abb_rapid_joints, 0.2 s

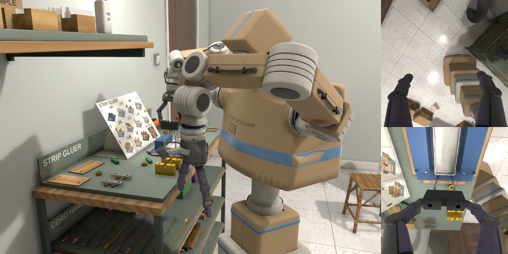R joints 47 135 -56 110 -68 40 -54, 132 -579 990, 17 18 -97, -73 68 0, 77, tips 0 -48 146, 0 46 147. L joints 125 27 -106 101 -84 28 -108, 391 219 994, 0 0 -100, 0 -100 0, 126, tips 0 75 146, 0 -74 147. Torso joints 445. Base. Camera 712 891 1354, -41 -88 -24, -90 43 -1
T_ROB_R: MoveAbsJ [46.8,135.4,-55.6,110.5,-67.6,40.0,-53.8], vmax, fine, tool0;
T_ROB_R: g_MoveTo 77.4;
T_ROB_R: Set_thumb [0.0,-48.0,145.9];
T_ROB_R: Set_index [0.0,46.0,146.6];
T_ROB_L: MoveAbsJ [124.8,26.6,-106.5,100.7,-83.6,28.3,-108.4], vmax, fine, tool0;
T_ROB_L: g_MoveTo 126.1;
T_ROB_L: Set_thumb [0.0,74.6,146.0];
T_ROB_L: Set_index [0.0,-74.0,146.6];
Set_torso [445.2];
Set_base [0.0,0.0,0.0];

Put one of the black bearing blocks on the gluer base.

T_ROB_R: MoveAbsJ [47.3,134.8,-56.7,110.9,-67.1,39.1,-54.0], vmax, fine, tool0;
T_ROB_R: g_MoveTo 62.9;
T_ROB_R: Set_thumb [0.0,-23.1,142.9];
T_ROB_R: Set_index [0.0,10.7,139.7];
